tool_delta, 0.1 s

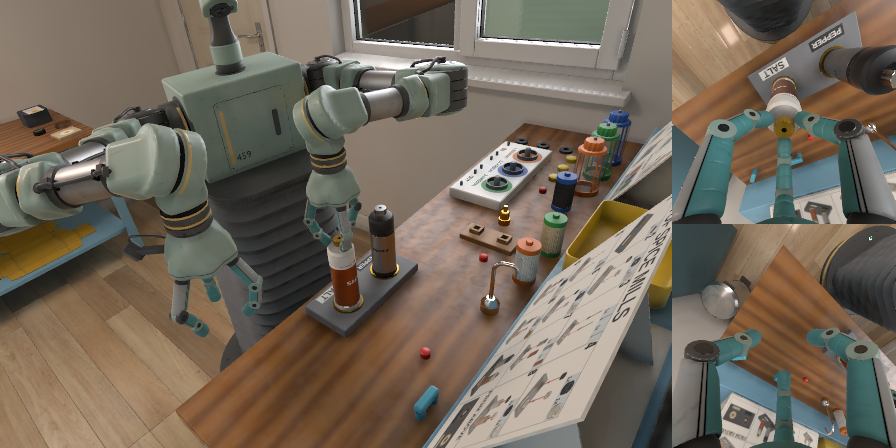R -218 445 463, 0 100 0, 53 0 85, 60, tips 0 -38 146, 33 19 146, -33 19 146. L -50 489 671, 0 100 0, 66 0 75, 30, tips 0 23 146, 20 -12 146, -20 -11 146. Base. Camera 680, -6 56 82, 99 11 0

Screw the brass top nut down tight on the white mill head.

R500500500500500500501t500500500i500500500m500500500 L500500500500500499499t500499500i500500500m500500500 B500500500
